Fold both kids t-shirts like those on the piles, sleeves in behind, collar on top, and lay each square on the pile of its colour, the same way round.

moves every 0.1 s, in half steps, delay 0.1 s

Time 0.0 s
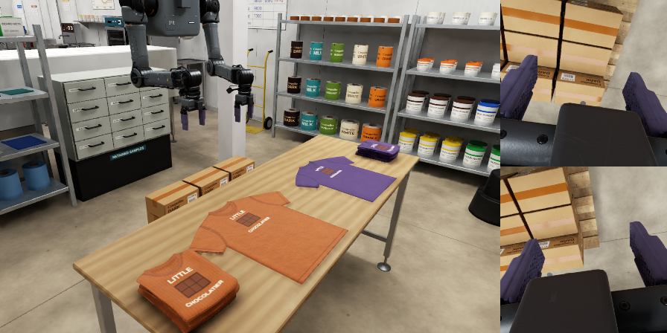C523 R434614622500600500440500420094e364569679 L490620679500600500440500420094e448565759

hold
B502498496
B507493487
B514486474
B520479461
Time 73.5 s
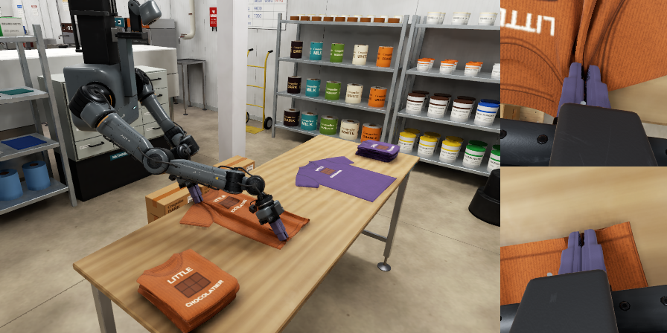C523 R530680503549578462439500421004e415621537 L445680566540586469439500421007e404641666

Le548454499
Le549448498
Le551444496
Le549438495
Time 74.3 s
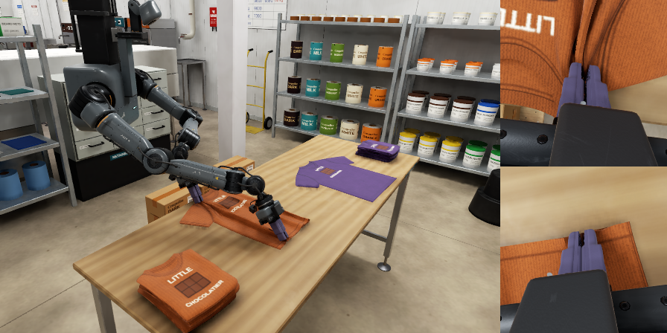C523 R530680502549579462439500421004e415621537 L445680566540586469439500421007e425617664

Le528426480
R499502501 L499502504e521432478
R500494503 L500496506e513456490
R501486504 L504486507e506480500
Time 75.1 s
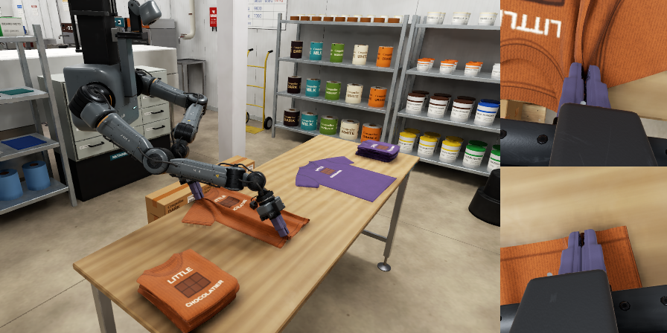C523 R531676504549579463439500421004e415621537 L446677568540586469439500421007e432597661

R513472515 L514464520499500496500
R516470518499500499500 L519462527499500496500
R519468521 L523458531497500497500
R519468524499500499500 L526458534497500497500
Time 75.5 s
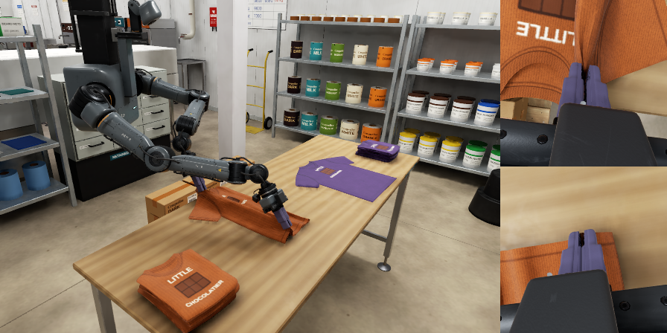C523 R533670506550578462439500420004e416619538 L449669572542585468439500421007e435594667

R520468528 L529456536e511472541
R520470528499500499500 L529454539499500496500e511466544
R522466527499500496500 L530452541
R522468529 L530452541497500497500
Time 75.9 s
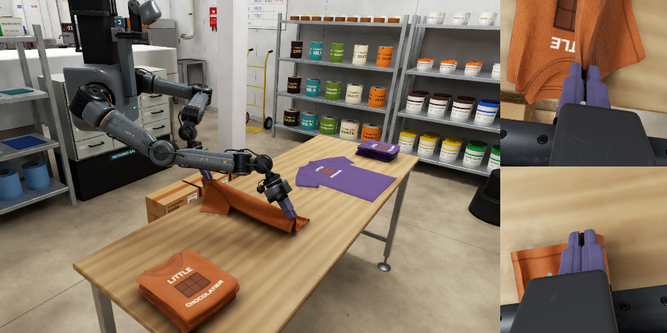C523 R538662513551577461439500420004e420614541 L456658581544583466439500421007e437588676

R522468529499500499500 L530454541497500497500
R523468528499500499500 L530456541497500497500
R522472527499500499500 L529456539497500497500
R519474524 L527460538
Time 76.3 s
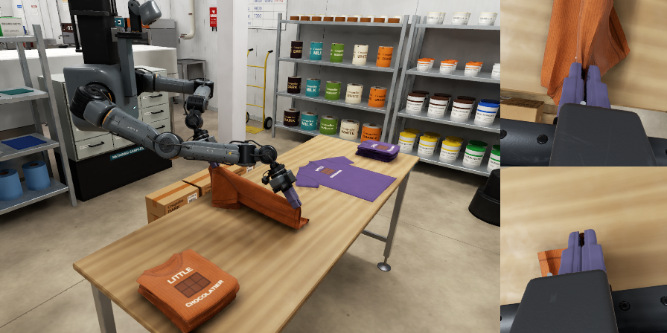C523 R543655519552576461440500420004e424608546 L463647590546581464439500421007e438582688

R517474522499500499500 L526464534499500496500e498476540
R516476521e513464518 L523466531
R514480520500500497500e513472518 L519470527497500497500
R510486513e510474518 L514478520497498497500
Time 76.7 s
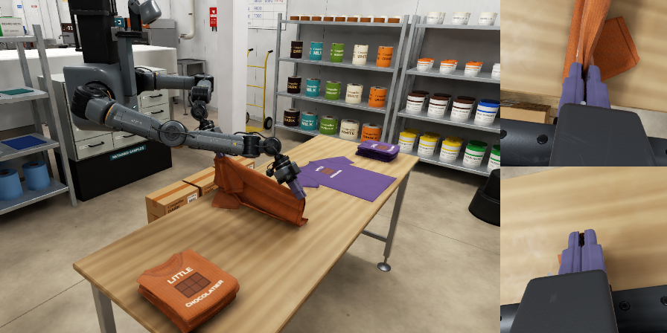C523 R547649524553575460440500420004e428599550 L469639597548580463439500421007e438578697

R504490507499500499500 L507488510
L501498501500500500500
R500502497
hold
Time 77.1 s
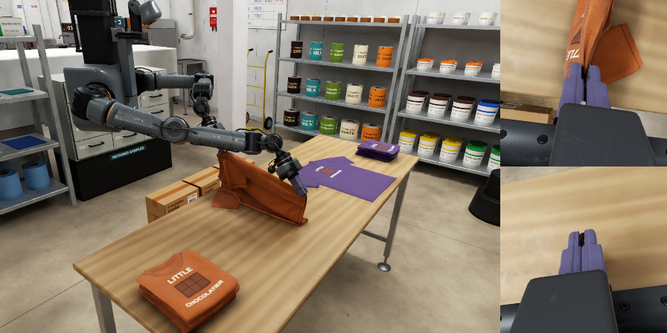C523 R548647526553574459440500420004e429597553 L471636600549579463440500420007e437577700

hold
hold
hold
hold
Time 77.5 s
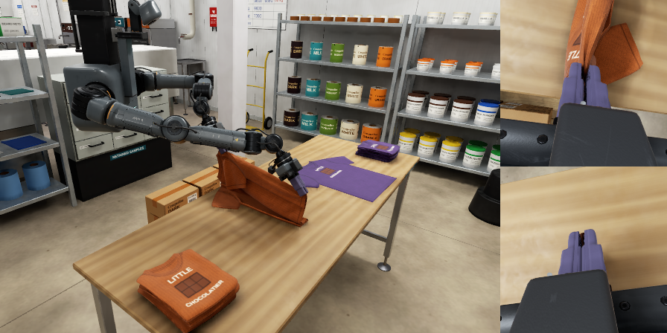C523 R549647526553574459440500420004e429596553 L471636600549579463440500420007e437577700

hold
hold
hold
hold
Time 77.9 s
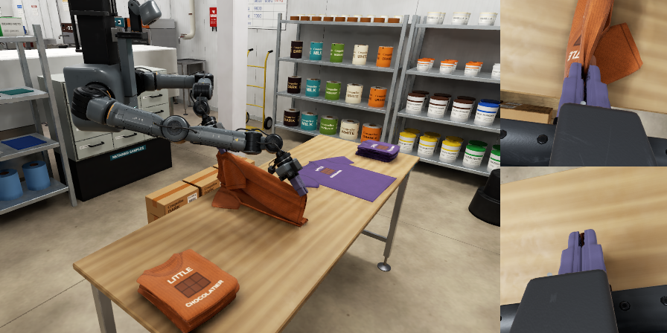C523 R549647526553574459440500420004e429596553 L471636600549579463440500420007e437577700

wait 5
R496504493501500499500 L494502494501500499500
R490506485503500497500 L488506486503500497500
R484510476503500497500 L484510479503500497500
R484510476503500497500 L484510479504500499500
